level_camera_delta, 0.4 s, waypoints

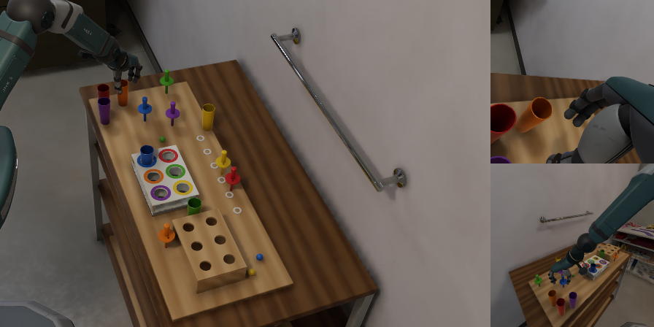R -216 1363 1591, 0 100 -1, 47 1 88, 50, tips 15 14 125, 24 79 126, 6 79 125. Base. Camera 2302, 8 72 69, 99 -10 0

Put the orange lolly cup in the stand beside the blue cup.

R482512549501494500501t500500500i500500499m500500500
